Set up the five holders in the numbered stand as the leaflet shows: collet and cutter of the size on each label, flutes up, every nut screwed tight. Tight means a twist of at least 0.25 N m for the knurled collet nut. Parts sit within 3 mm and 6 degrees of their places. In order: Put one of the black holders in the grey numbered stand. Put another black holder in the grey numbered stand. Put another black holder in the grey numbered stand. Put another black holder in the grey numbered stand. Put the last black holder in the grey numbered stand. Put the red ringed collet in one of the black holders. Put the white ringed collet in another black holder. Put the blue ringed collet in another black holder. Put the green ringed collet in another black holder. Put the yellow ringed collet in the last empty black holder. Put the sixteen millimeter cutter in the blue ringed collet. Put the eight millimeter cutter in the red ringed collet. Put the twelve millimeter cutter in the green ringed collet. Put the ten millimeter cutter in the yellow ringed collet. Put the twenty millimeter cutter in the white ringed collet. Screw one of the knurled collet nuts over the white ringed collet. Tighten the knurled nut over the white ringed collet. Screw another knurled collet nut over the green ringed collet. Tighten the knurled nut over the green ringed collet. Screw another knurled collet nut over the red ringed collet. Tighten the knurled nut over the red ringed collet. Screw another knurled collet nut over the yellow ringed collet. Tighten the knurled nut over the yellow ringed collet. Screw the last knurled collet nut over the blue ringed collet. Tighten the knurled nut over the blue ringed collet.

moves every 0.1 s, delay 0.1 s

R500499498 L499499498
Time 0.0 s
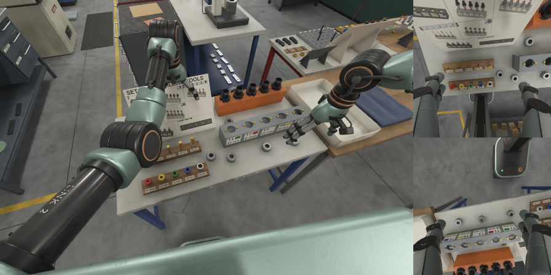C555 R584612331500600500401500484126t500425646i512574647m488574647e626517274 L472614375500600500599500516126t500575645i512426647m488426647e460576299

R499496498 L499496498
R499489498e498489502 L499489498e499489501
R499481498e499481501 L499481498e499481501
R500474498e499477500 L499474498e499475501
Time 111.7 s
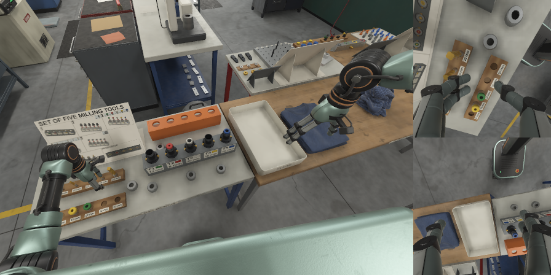C555 R584612332500600500401500484126t500425646i512574647m488574647e626516275 L382679314500600499561499421041t500530645i512472646m488472646e400617235

L468525472501499500500
L472522476
L476519478
L480517482
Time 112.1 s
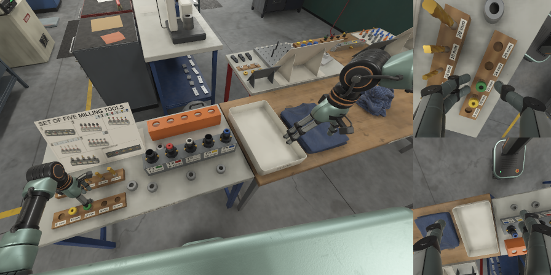C555 R584612332500600500401500484126t500425646i512574647m488574647e626516275 L370689304501600500562500421041t500530645i512472646m488472646e395614230

L485516486500500501500
L491514492
L496511496
L499508498
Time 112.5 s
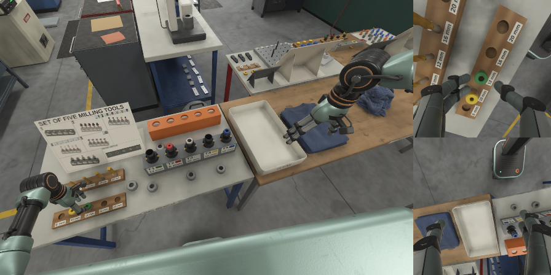C555 R584612332500600500401500484126t500425646i512574647m488574647e626516275 L363696298500600500562500421041t500530645i512472646m488472646e393613228

L500504498
hold
hold
L500499499
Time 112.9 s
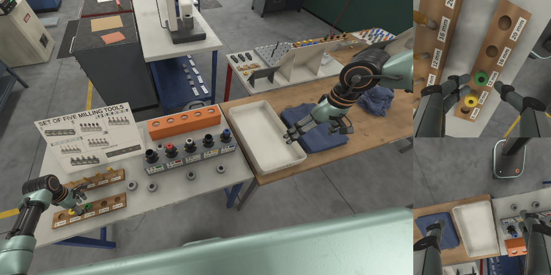C555 R584612332500600500401500484126t500425646i512574647m488574647e626516275 L363698298500600500562500421041t500530645i512472646m488472646e394614229

L500500499
L499505499
L499510499
L499513499
L499513499t500497500i500504500m500503500
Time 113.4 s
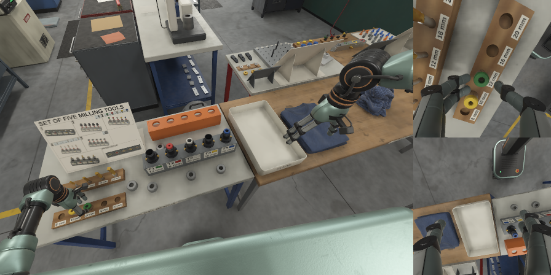C555 R584612332500600500401500484126t500425646i512574647m488574647e626516275 L363701298500600500562500421041t500530645i512472646m488472646e395614230

L499509499t500490500m500504500
L500506499i500505500m500504500
L501503499t500496500i500504500m500504500
Lt500502500i500504500m500504500
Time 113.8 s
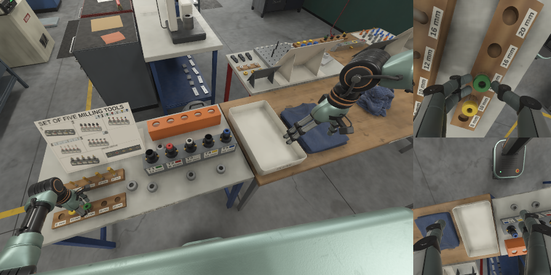C555 R584612332500600500401500484126t500425646i512574647m488574647e626516275 L362705298500600500562500421030t500523645i512475646m488475646e396615233

L500499499i500504500m500504500
Lt500495499
Lt500483495i500511497m500510497
L500498499t500478491i500515494m500514495
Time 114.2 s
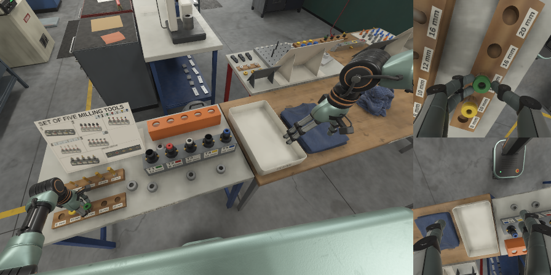C555 R584612332500600500401500484126t500425646i512574647m488574647e626516275 L362705298500600500562500421027t500523645i512479647m488479646e396615233

L500490499t500482493i500514495m500512496
L501481500t500485494m500513496
L504472502t500487495i500513496m500512496
L508467505
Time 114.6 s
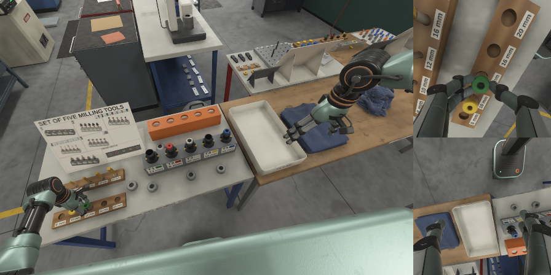C555 R584612332500600500401500484126t500425646i512574647m488574647e626516275 L363702298500600500562500421023t500519644i512479646m488480646e395615231

L517470513t500485495
L526476520t500484494i500514495m500513496
L535480528500500499500
L541479532t500485494m500512496
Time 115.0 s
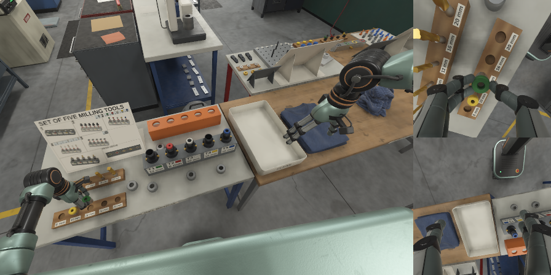C555 R584612332500600500401500484126t500425646i512574647m488574647e626516275 L371690305500600500562500421023t500520645i512479646m488480646e397616232

L543479533t500485495i500513496
L543479533t500486495m500511496
L543479533i500512496
L542479533t500487495m500510497
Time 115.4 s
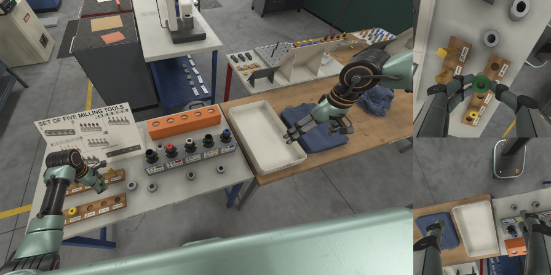C555 R584612332500600500401500484126t500425646i512574647m488574647e626516274 L388682318500600500562500421023t500520645i512480646m488480646e409621242

L543479534i500511496
L542480533
L543479534i500511497
L542479533t500488496m500509497
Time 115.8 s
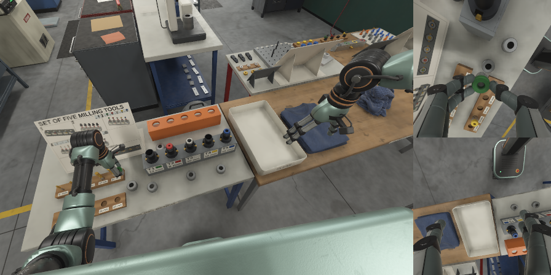C555 R584612332500600500401500484126t500425646i512574647m488574647e626516274 L404674331500600500562500421023t500520645i512480646m488480646e420622253

L540480531
L537481528
L532483525i500510497
L526487520
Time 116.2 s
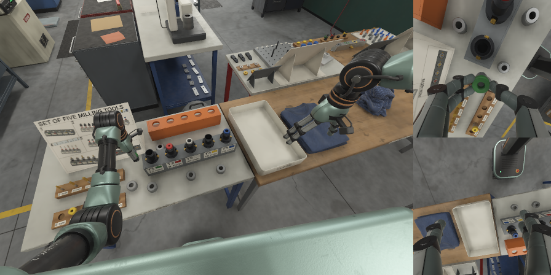C555 R584612331500600500401500484126t500425646i512574647m488574647e626517274 L422666346500600500562500421023t500520645i512480647m488480646e435617269

L521493516t500489496m500508497
L516498512
L509503506
L502505502
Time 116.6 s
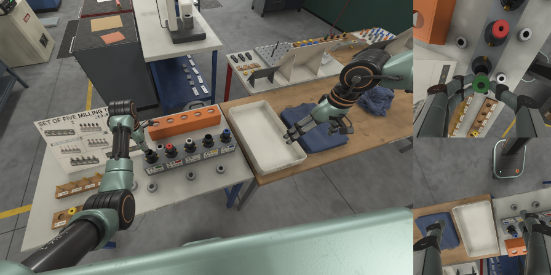C555 R584612331500600500401500484126t500425646i512574647m488574647e626517274 L430664352500600500562500421023t500520645i512480647m488480646e440614273

L500504499
hold
hold
L499498498
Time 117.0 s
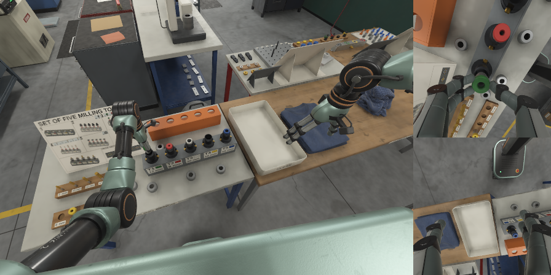C555 R584612331500600500401500484126t500425646i512574647m488574647e626517274 L431666353500600500562500421023t500520645i512480647m488480646e440613274

hold
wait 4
L499504498
L499510498
L499514498
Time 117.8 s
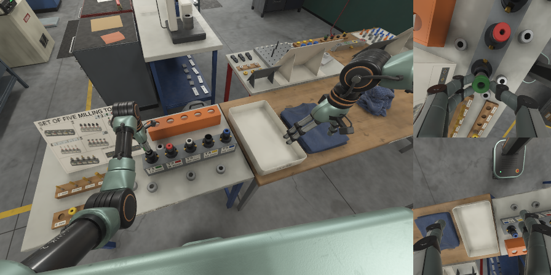C555 R584612331500600500401500484126t500425646i512574647m488574647e626517274 L431667353500600500562500421023t500520645i512480647m488480646e440614274

L499515499
L499514498
L499510498
L499506499
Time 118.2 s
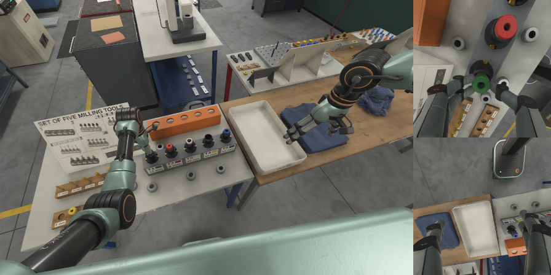C555 R584612331500600500401500484126t500425646i512574647m488574647e626517274 L431673353500600500562500421023t500520645i512480647m488480646e440614273

L499504499t500491497i500508497m500506498
Lt500497499i500502499m500502499
Lt500501500i500499500m500499500
Lt500502500i500498500m500498500
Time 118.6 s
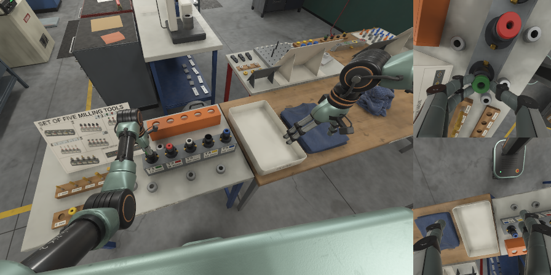C555 R584612332500600500401500484126t500425646i512574647m488574647e626517274 L431675353500600500562500421025t500521645i512478646m488479646e440614274

Lt500503500i500497500m500497500
Lt500504500i500496500m500496500
Lt500507500i500494500m500494500
Li500496500
hold
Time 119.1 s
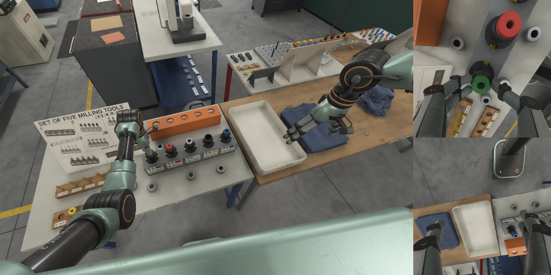C555 R584612332500600500401500484126t500425646i512574647m488574647e626517274 L431675353500600500562500421034t500526645i512474647m488475646e440614273

hold
hold
Lm500500501
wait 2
L499490499
L498481498
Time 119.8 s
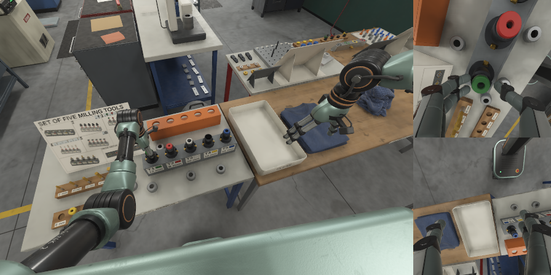C555 R584612332500600500401500484126t500425646i512574647m488574647e626517274 L431675353500600500562500421041t500529645i512472647m488471647e440614273

L494476494
L487478489
L478489483
L470503478
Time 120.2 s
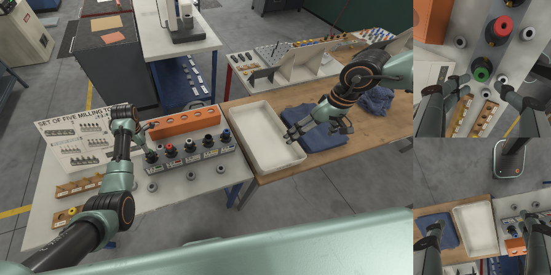C555 R584612331500600500401500484126t500425646i512574647m488574647e626517274 L427666350500600500562500421041t500529645i512472647m488472647e437616270

L461512472
L456515468500500500500
L455515466
L454516466
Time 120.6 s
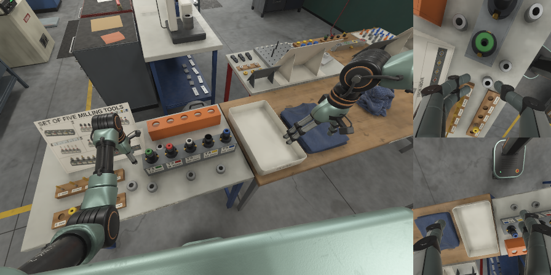C555 R584612332500600500401500484126t500425646i512574647m488574647e626517274 L414670341500600500562500421041t500529645i512472647m488472647e428620262

L453516466
L454516466
L454515466
L455515467
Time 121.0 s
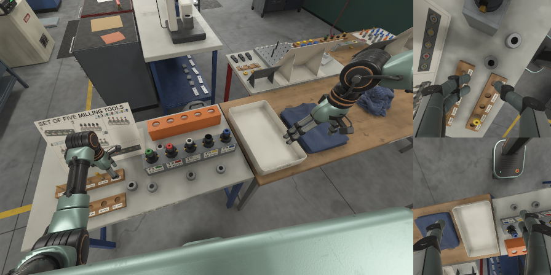C555 R584612332500600500401500484126t500425646i512574647m488574647e626517274 L393678325500600500562500421041t500529645i512472647m488472647e409620246

L453516466
L454516466
L454516466
L456515467
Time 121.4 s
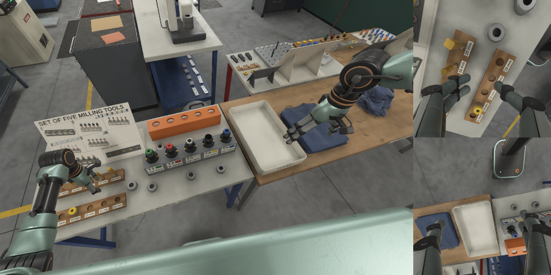C555 R584612332500600500401500484126t500425646i512574647m488574647e626516275 L374685312500600500562500421041t500529645i512472647m488472647e397615235

L457514468
L460513470
L466512475
L472511478
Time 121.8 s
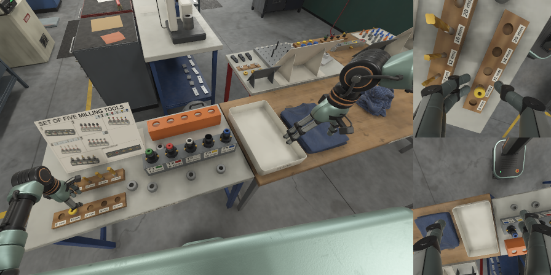C555 R584612332500600500401500484126t500425646i512574647m488574647e626516275 L358690301501600500562500421041t500529645i512472647m488472647e390611231

L478511483
L485511488
L492510493
L497508497
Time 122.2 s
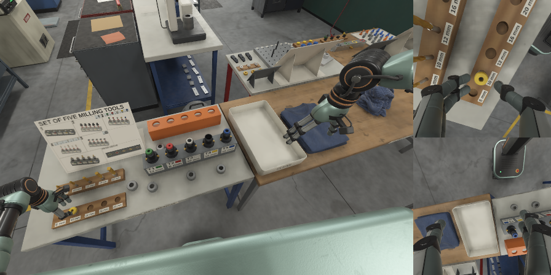C555 R584612332500600500401500484126t500425646i512574647m488574647e626516275 L348696293501600500562500421041t500529645i512472647m488472647e387609230

L500505499
hold
hold
hold
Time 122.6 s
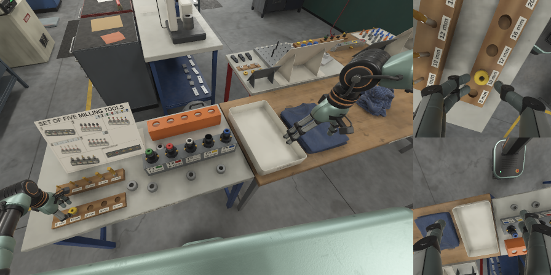C555 R584612332500600500401500484126t500425646i512574647m488574647e626516275 L348698293500600500562500421041t500529645i512472647m488472647e388609231

L500504499
L501510500
L501514500500499501500
L501513500t500496500i500504500m500505500
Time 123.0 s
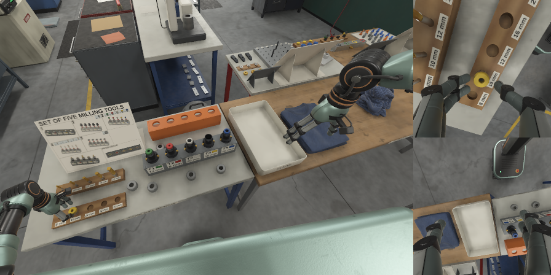C555 R584612332500600500401500484126t500425646i512574647m488574647e626516275 L348701293500600500562500421041t500529645i512472647m488472647e389610233

L500510500i500505500m500506500
L500506499t500495500i500505500m500506500
Lt500496500i500505500m500506500
Lt500496500i500505500
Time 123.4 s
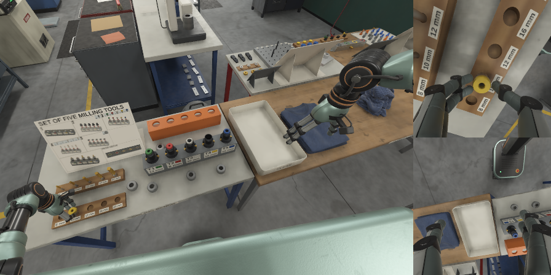C555 R584612332500600500401500484126t500425646i512574647m488574647e626516275 L348705293499600500562500422030t500524645i512477647m488478647e391611236

Lt500499500i500501500m500501500
Lt500494498i500504499m500506498
L501498499t500488496i500508497m500510496
L501491499t500486495i500511497m500512496
L501481500i500510497
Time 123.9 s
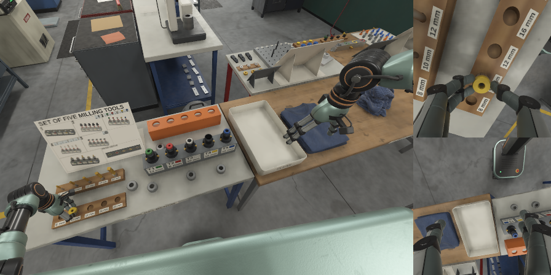C555 R584612332500600500401500484126t500425646i512574647m488574647e626516275 L348705293499600500562500422024t500522645i512480646m488480647e391611236

L503470502500501500500t500485495i500511497m500513496
L509465506
L519467513t500484494i500512496m500514495
L528474520
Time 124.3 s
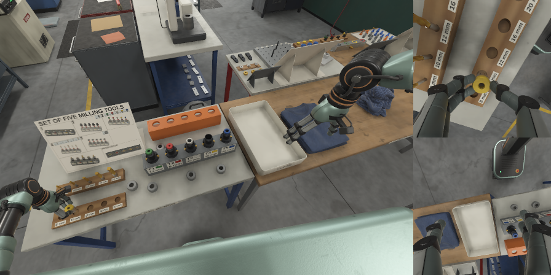C555 R584612332500600500401500484126t500425646i512574647m488574647e626516275 L350695295499600500562501421023t500521645i512481646m488481646e388609230

L536476527500501499500t500486495i500511496m500513496
L541474532m500512496
L542473532500501500500t500487495i500510496
L542474531500501500500i500509497
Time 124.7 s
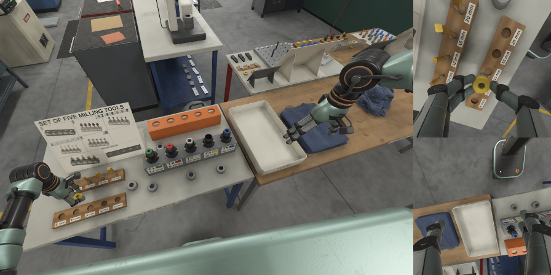C555 R584612332500600500401500484126t500425646i512574647m488574647e626516275 L364684305500600500561500421023t500521645i512481646m488481646e391612232

L542474531t500488496m500511497
L541474531500501499500
L541473531
L542474531500501500500
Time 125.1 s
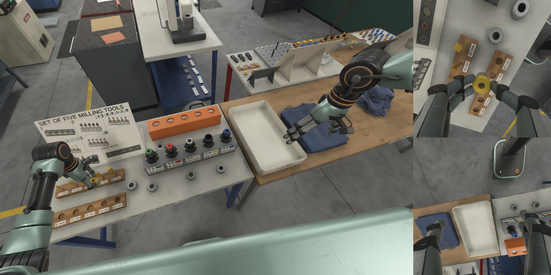C555 R584612332500600500401500484126t500425646i512574647m488574647e626516275 L381674319500600500560500420023t500521645i512481646m488481647e400617241

L540475530500501500500
L538476528500501500500i500508497m500510496
L531479523500501500500t500489496
L527482520
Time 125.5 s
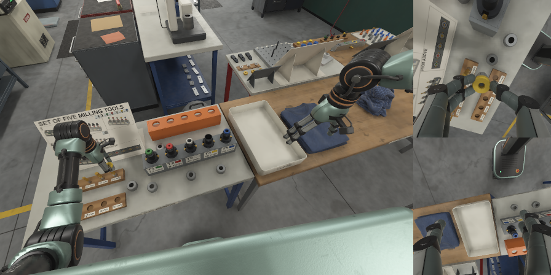C555 R584612332500600500401500484126t500425646i512574647m488574647e626516274 L399663333500600500559500419023t500521645i512481646m488481647e416619257

L522486516
L518488512t500488495i500509497m500511496
L512491508
L507494505t500487495i500510497
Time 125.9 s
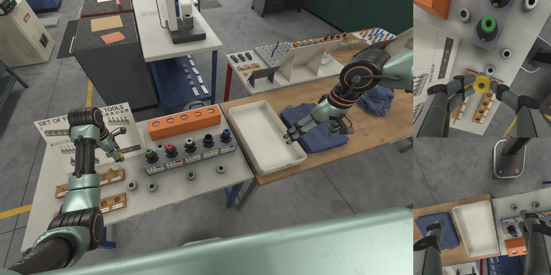C555 R584612332500600500401500484126t500425646i512574647m488574647e626517274 L407658339500600500558500419023t500521645i512481646m488481646e422618263

L503497501500501500500t500486495m500512496
Lt500485495i500511497m500513496
hold
hold
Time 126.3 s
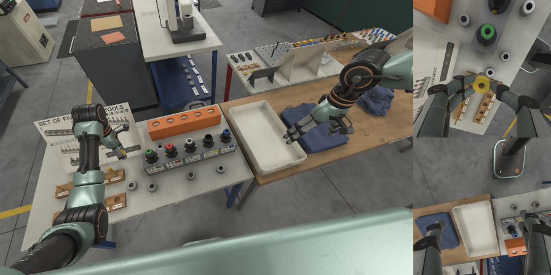C555 R584612332500600500401500484126t500425646i512574647m488574647e626517274 L409657340500600500558500418023t500521645i512481646m488481646e423617264

B500499496
Lt500487495i500510496m500512496 B501496485
B502493468
L502497500t500489496i500509497m500510497 B503489452
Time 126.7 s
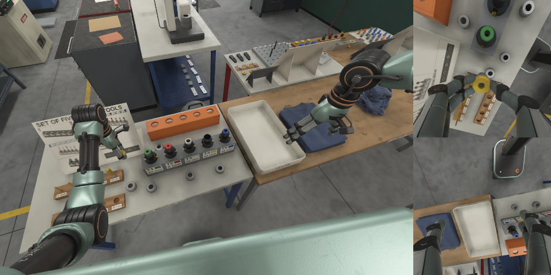C555 R584611332500600500401500484126t500425646i512574647m488574647e628516273 L410657341500600500558500418023t500521645i512481646m488481647e426617266

Li500508497 B504486439
B505483432
Lt500488496 B505483430
B504484430
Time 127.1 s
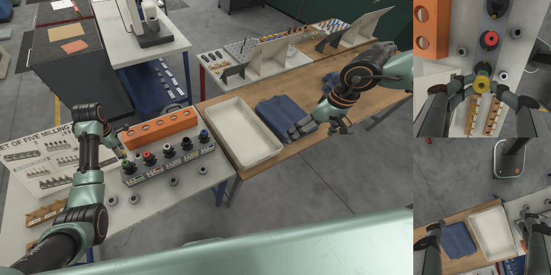C555 R584612331500600500401500484126t500425646i512574647m488574647e626517274 L409657341500600500558500418023t500521645i512481646m488481647e424617264

B503486438
B503489451
L497499497501500499500 B503492464
B501496482
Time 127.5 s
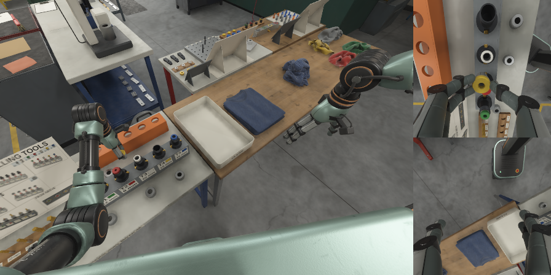C555 R583612331499600500401499484126t500425646i512574647m488574647e625517274 L409656340500600500558500418023t500521645i512480646m488481647e422617264

hold
hold
L498499498
hold
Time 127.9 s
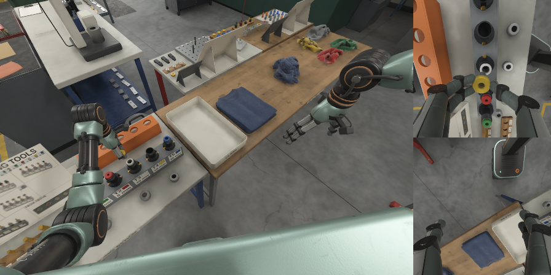C555 R584612331500600500401500484126t500425646i512574647m488574647e626516274 L409657341500600500558500418023t500521645i512480646m488481647e423617264

hold
hold
hold
hold
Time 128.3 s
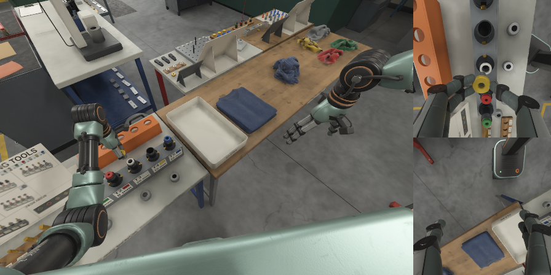C555 R584612332500600500401500484126t500425646i512574647m488574647e626517274 L409657341500600500558500418023t500521645i512480646m488481647e423617264

hold
L505500502
L512501507
L521503513
